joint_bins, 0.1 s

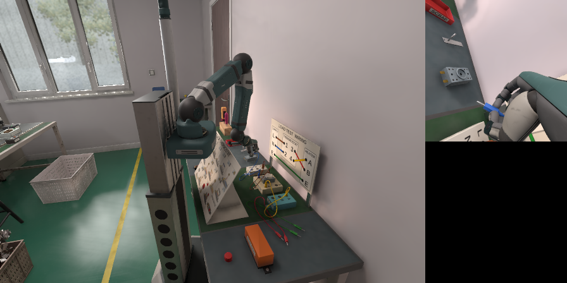R joints -41 54 137 -60 -17, 374 285 902, 30 3 -95, 56 80 20, 0, tips 17 34 106, 19 54 108, 6 45 63. Torso joints 782. Base. Camera 234 -839 1491, -10 91 -40, 100 9 -4

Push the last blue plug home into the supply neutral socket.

130 128 131 120 99 1 128 128 128 128 128 128 128 128 128 128 128 128 128
